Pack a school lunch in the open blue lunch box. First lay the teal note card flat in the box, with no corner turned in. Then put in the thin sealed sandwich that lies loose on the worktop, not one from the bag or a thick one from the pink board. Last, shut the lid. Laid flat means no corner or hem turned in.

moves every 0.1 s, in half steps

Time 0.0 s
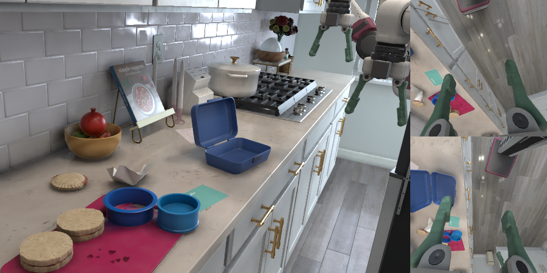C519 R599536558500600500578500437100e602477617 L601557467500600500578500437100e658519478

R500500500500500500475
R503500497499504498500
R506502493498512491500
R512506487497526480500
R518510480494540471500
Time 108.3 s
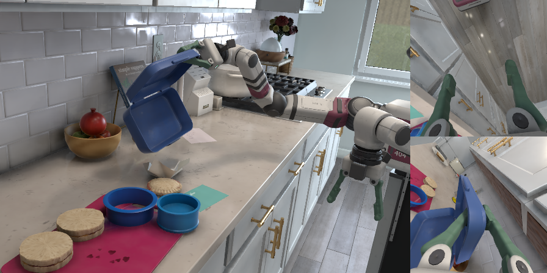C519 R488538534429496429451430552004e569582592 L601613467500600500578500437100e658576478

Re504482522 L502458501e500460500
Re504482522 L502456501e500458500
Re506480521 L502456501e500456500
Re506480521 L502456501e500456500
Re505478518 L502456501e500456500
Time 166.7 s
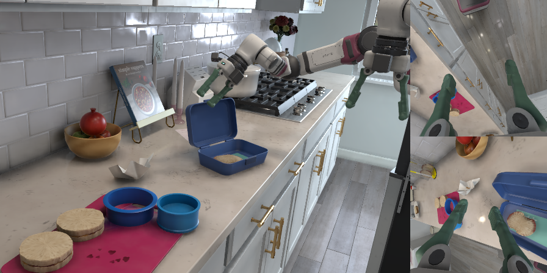C519 R507574554438574475556565552045e581553611 L601553467500600500578500437100e658516478

R481480513473544477500
R484482512471544477500
R486486513471544477500
R490488514473544477500
R494492515476546476500
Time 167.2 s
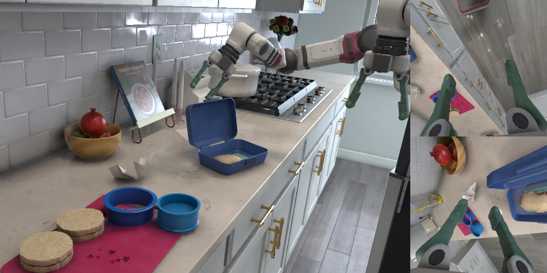C519 R503570558446582479584555500045e577547607 L601553467500600500578500437100e658516478

R494498519476546474500
R494502521476544474500
R495508525478546475500
R497516532483548474500
R497520537485546475500
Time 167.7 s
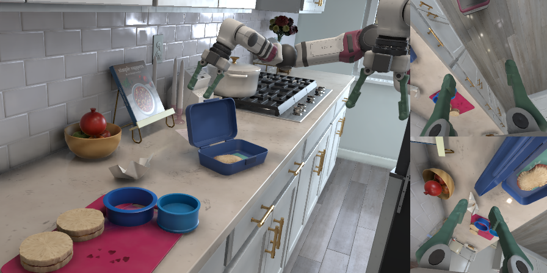C519 R501572565459590483583529452045e575543605 L601553467500600500578500437100e658516478

R499520537486542477500
R501518534489538482500
R501514523493526488500
R502508515498516493500
R502502507499508498500
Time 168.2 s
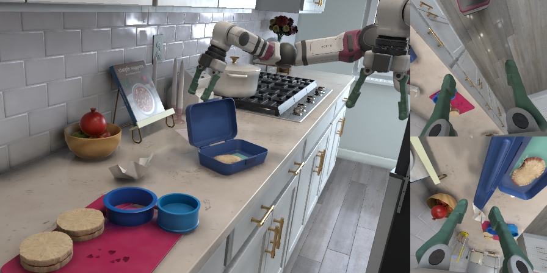C519 R501576572467593485571514431045e575542605 L601553467500600500578500437100e658516478

hold
R500500500
hold
R500502500
R500510500
R499522502
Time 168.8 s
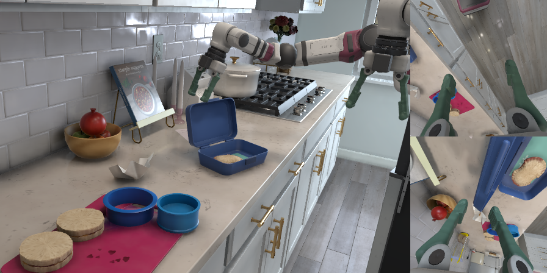C519 R501578572467593485570514430045e575542605 L601553467500600500578500437100e658516478

R497538503
R497548503502500501500
R506536495505500504500
R515514486508500509500
R528498475511500514500
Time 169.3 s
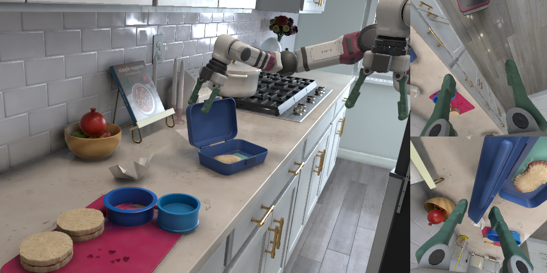C519 R502586572464592488570518431045e577549604 L601553467500600500578500437100e658516478

R540492464514500515500
R544496459516500515500
R542500456518500518500
R542506456518498518500
R542510458518500518500
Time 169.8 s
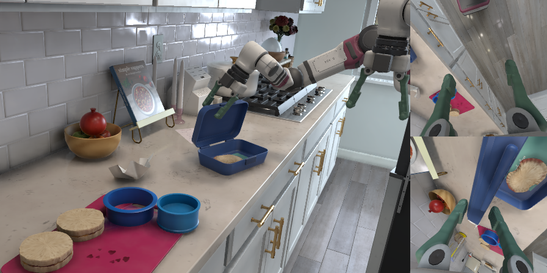C519 R514585560448585504564542436045e582562599 L601553467500600500578500437100e658516478

R541516460518500518500
R539520461518500518500
R538526463518500518500
R537532467518500518500
R532536470518500518500
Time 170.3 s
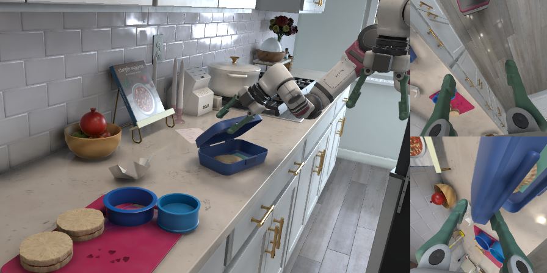C519 R524593549434574517556562445045e596580580 L601553467500600500578500437100e658516478

R529540471518502518500
R526542476518502518500
R523542480516500517500
R519540485514500517500
R514534487513500514500
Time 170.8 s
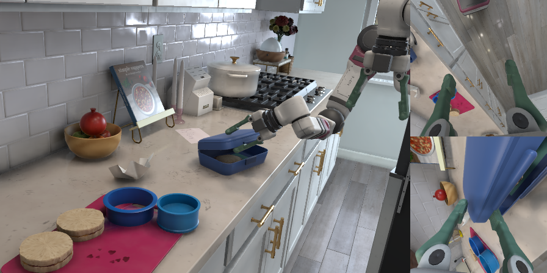C519 R531604543424559528544578455045e612588569 L601553467500600500578500437100e658516478

R514528487510498509500
R514520487505498506500
R514514487501500502500
R515508486
R517504484
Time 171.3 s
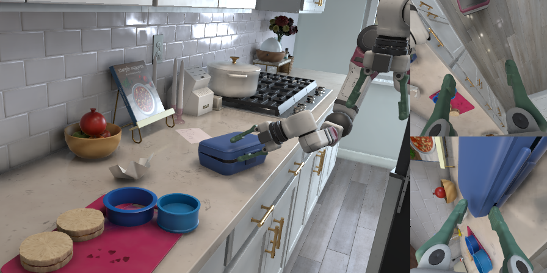C519 R534609539422555529542581459045e618590566 L601553467500600500578500437100e658516478

R518504482
R517502484
R517500486
hold
R502500499
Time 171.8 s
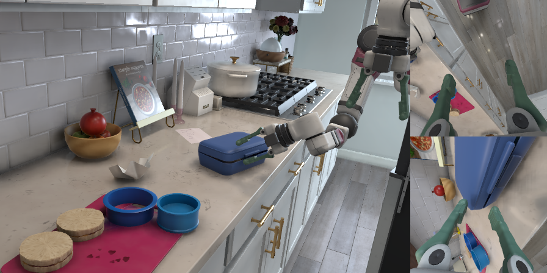C519 R538609536422555529542581459045e621590563 L601553467500600500578500437100e658516478

hold
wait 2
R502496501497500497460
R502490501493500494460
R501478504489500488460
R502470509482500482500
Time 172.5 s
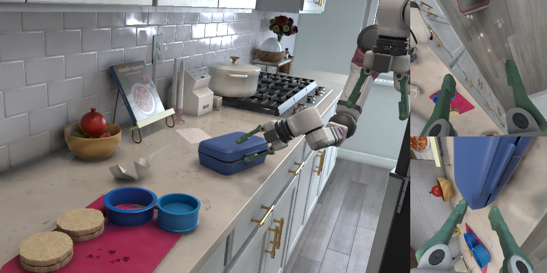C519 R538607536424559527545578456045e619590563 L601553467500600500578500437100e658516478

R502468515477500479460
R501472523474498476465
R499482533472498475500
R496492541474500476500
R495496544474500474500
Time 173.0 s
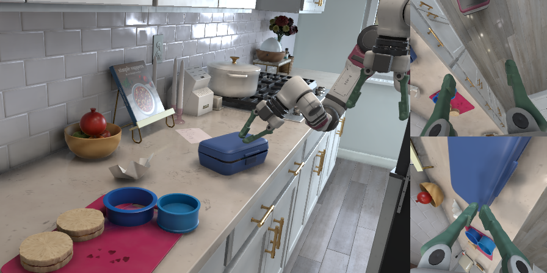C519 R538601544440579508560552439000e608587577 L601553467500600500578500437100e658516478

R495500544476498476500
R496504536480498482500
R499508525486500485500
R501514511492500491500
R501518502497500495500
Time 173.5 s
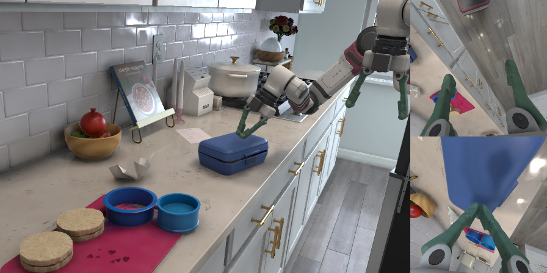C519 R537602552453588494567532433000e599580598 L601553467500600500578500437100e658516478

R502512499
hold
hold
hold
hold
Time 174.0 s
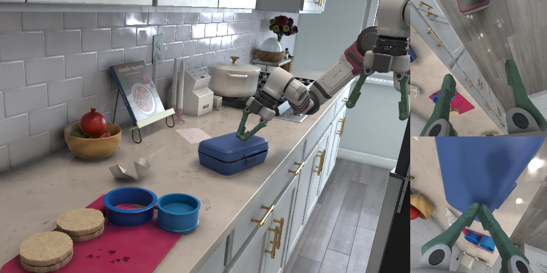C519 R538604552454588494567531433000e599581598 L601553466500600500578500437100e658516478

R500504500
R500508500
R500512500
R500512500
R500510500
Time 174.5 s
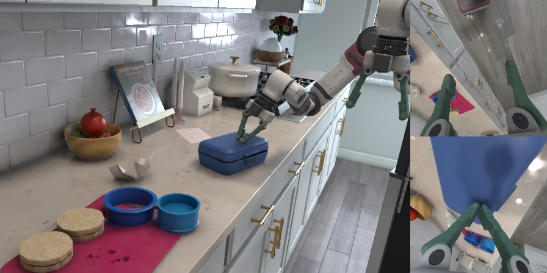C519 R538606552454588494567531433000e601582598 L601553467500600500578500437100e658516478

R500510500
R500512500
R500514500 L500500500
R500518500
R500522500
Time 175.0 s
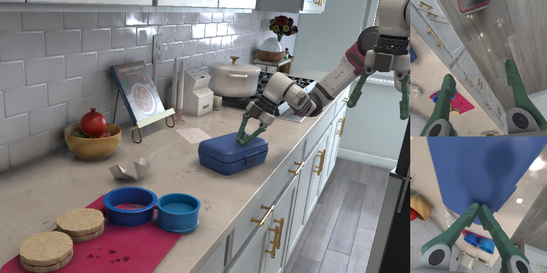C519 R538608552453588494567531433000e602582597 L602553467500600500578500437100e658516478

hold
hold
R496498499501500498540
R492476493501500498540
R485440487500500500540
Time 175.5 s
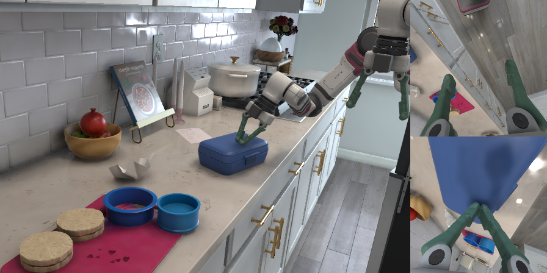C519 R537606551453588494567531433001e600582596 L601553467500600500578500437100e658516478

R488418484500500500540
R492424485500500500540
R495448490500500500540
R495474496500500500540
R496492499500500500540
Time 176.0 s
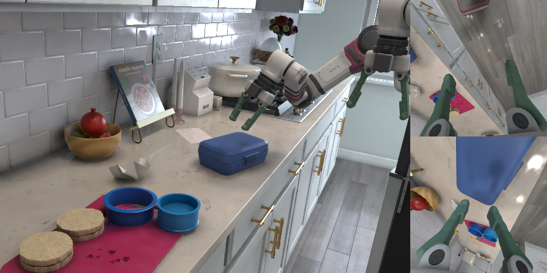C519 R534590548453588494567531433039e590574594 L602553467500600500578500437100e658516478

R500500500500500500537
hold
hold
hold
R500500500
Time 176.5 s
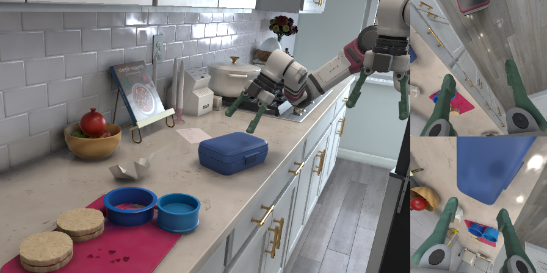C519 R534590548453588494567531433080e590574594 L601553467500600500578500437100e658516478

hold
hold
hold
hold
hold
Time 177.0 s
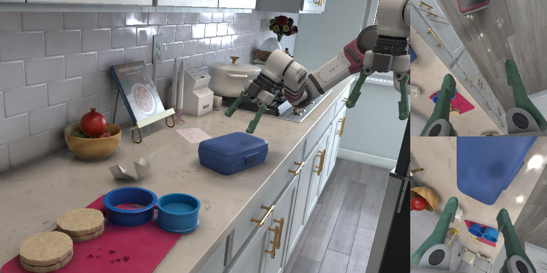C519 R534590548453588494567531433080e590574594 L601553467500600500578500437100e658516478

hold
hold
hold
hold
hold
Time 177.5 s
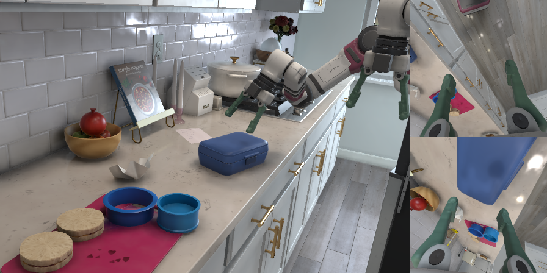C519 R534590548453588494567531433080e590574594 L601553467500600500578500437100e658516478

done
